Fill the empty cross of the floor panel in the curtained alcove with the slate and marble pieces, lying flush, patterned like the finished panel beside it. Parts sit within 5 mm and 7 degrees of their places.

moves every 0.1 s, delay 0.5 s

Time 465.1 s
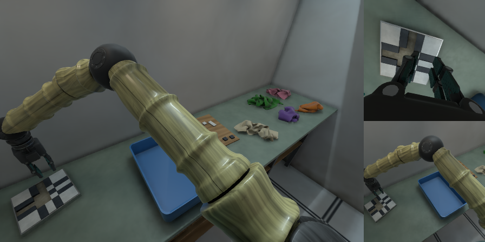C537 R356646357499600500566500575035e461534350

R547496526500501499500e539488516
R547497526
R547498526499501499500
R547499526500502500500e540493513
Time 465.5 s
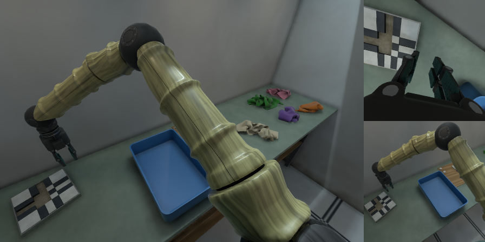C537 R377642368499600500568500574035e479524359

R547499527500502500500e541495512
R548500526e541496511
R548500526500501499500e540497510
R547500526e540497509
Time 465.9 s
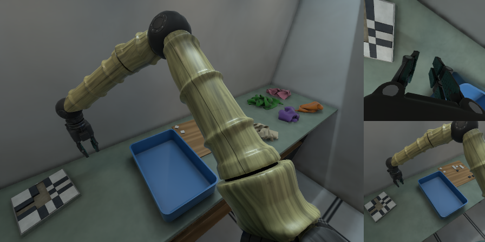C537 R400640381500600500569500572035e500517367

R547500526500501499500e539498507
R547499527500502499500e540499506
R547500526e541501505
R547500526500501500500e541502504
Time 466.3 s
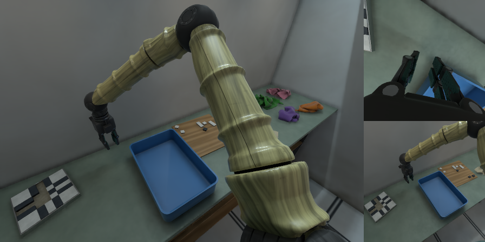C537 R421640393499600500571500571035e519515372

R547500526500501500500e541502503
R548500526500501499500e540503502
R547499526500501499500e539504501
R547499526500502499500e538505500
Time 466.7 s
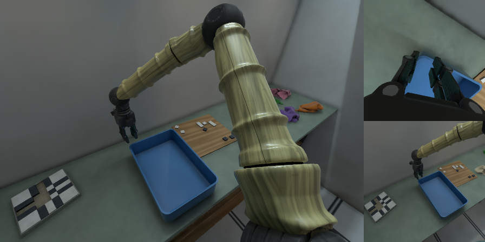C537 R441640404500600500572500569035e537515376

R547500526e538506499
R547500526501501500500e537507498
R546499525501501500500e536508497
R547500525500502499500e535509496
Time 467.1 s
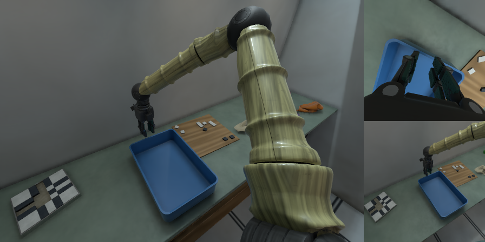C537 R459640414500600500573500568035e551516376

R547500526e533509496
R547500527e532510496
R547501526501501500500e530511496
R547503525501502500500e529512495
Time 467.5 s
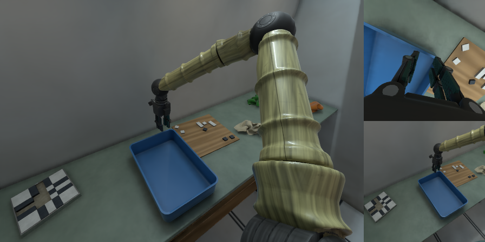C537 R480640426499600500574501567035e568519376

R547502525e526512495
R547504525500501499500e524513496
R546505526500501499500e522515497
R546507526500502499500e519515498
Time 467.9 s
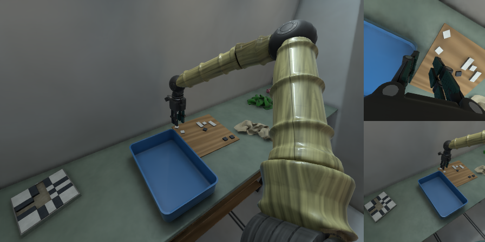C537 R503641439500600500576500566035e587525374

R546510525e518516498
R545512525e515516499
R545515524501501499500e513518500
R543518523501502499500e510517501
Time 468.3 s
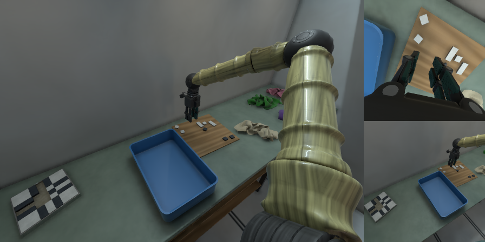C537 R521642449499600500577501564035e596529372

R539524521e506519504
R533528518501501500500e502519506
R522529513e499518506
R513526508501501500500e497515506
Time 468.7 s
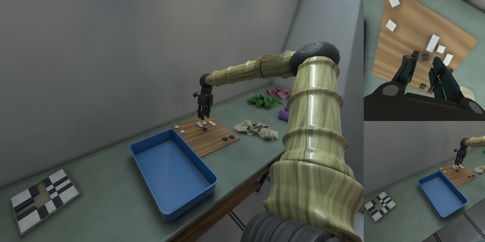C537 R541647460500600499578501563035e604536372

R505520503e496510505
R501513500e497507504
R499507498
R497502498
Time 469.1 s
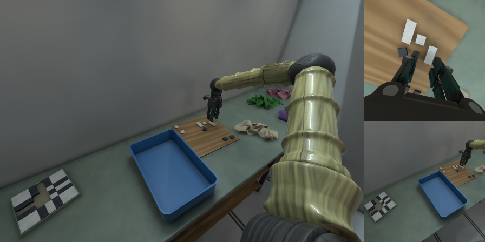C537 R558660469500600500579501561035e606547373

R497500498
hold
hold
hold
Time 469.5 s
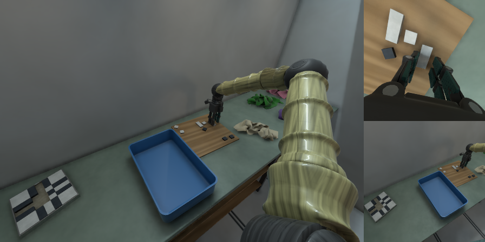C537 R559667469500600500579500561035e603549373

hold
R498499498
R498500497
hold
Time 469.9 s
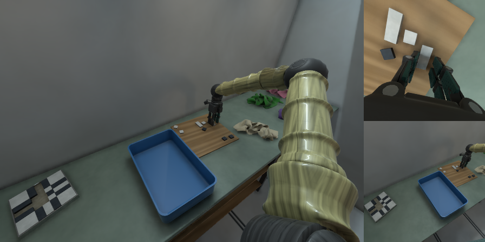C537 R557667469500600500579500561035e602549373

R500501499
hold
hold
R501504500
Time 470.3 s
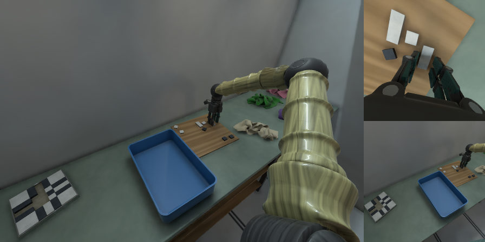C537 R557667468500600500579500561035e603549373

R501506500500501500500
R501508501
R501507501
R500504500
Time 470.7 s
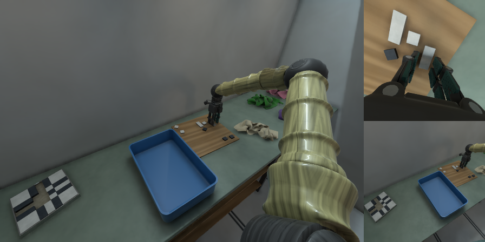C537 R559667469500600500579500561035e604549374

R499501499
hold
hold
R498498498
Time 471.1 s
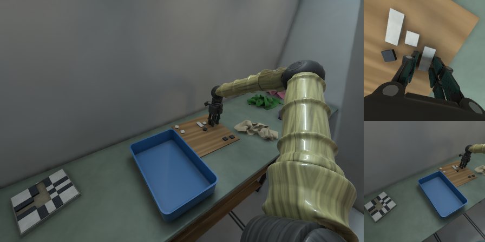C537 R560670470500600500580500560035e604551376

R498498498500500500485
hold
R499499499
hold
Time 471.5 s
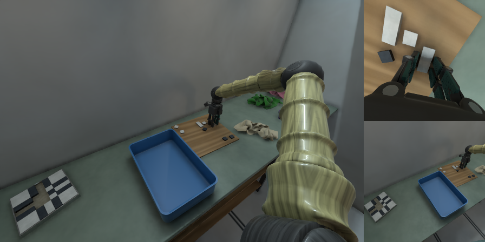C537 R559671470500600500580500560035e603551375

hold
R499500499500500500494
hold
hold
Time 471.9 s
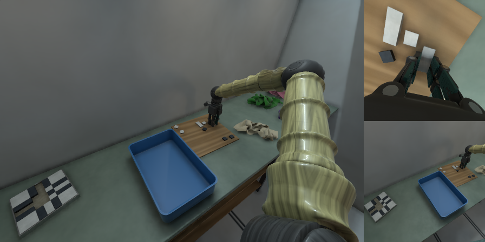C537 R558671469500600500580500560025e602550375

hold
hold
hold
R502500500
R503500500
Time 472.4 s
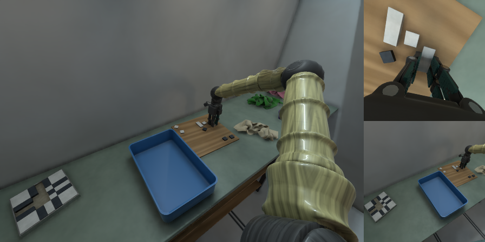C537 R558671469500600500580500560025e603551375

R502500500
hold
hold
R499494499
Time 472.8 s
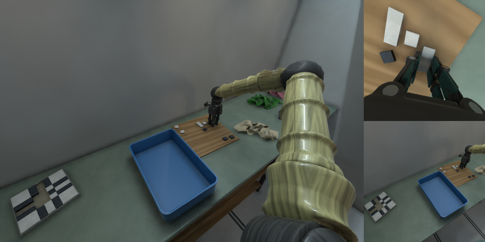C537 R559670470500600500580500560025e604551376

R499486499500499499500
R496475497500497499500
R490467494500494500500e509488492
R480462487500492500500e509485491
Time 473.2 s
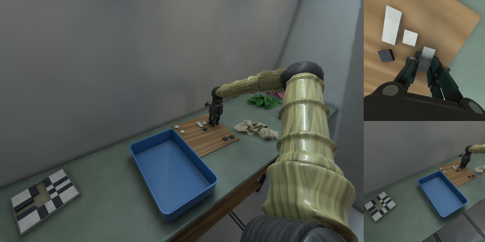C537 R560671470500600500580500560025e604551376

R470462480500491500500e505481491
R461466474500490500500e501481493
R455473471500490500500e497484496
R453480469499490499500e492486499
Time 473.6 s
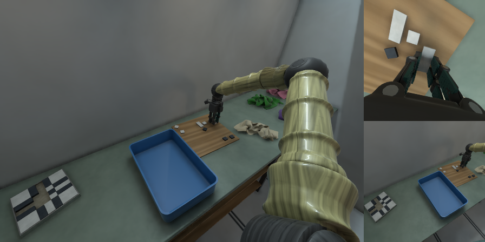C537 R559664469500600500578500563025e604548374

R452484468499489499500e490489501
R452487469500489500500e489491502
R453490470500490501500e488492503
R454494470499490501500e485492504
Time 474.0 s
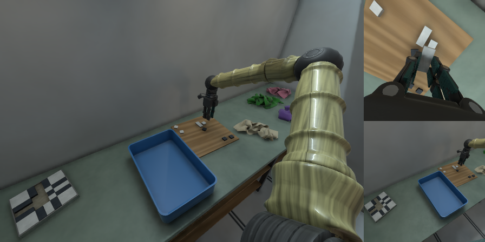C537 R544650460500600501569500573025e605540369

R456496470499490500500e483493505
R457498472499490500500e481492505
R458499472499490501500e478491505
R455499471500490501500e475490505
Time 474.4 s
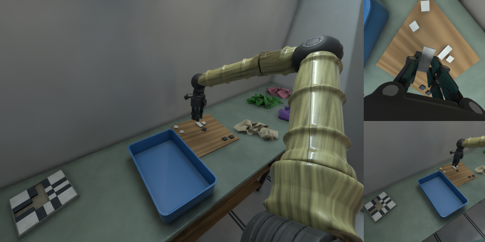C537 R522642445501600501555499584025e599531370

R453497469500490501500e473491506
R452497468500490500500e471491506
R453498468500490500500e468492506
R454500470500490501500e467492505
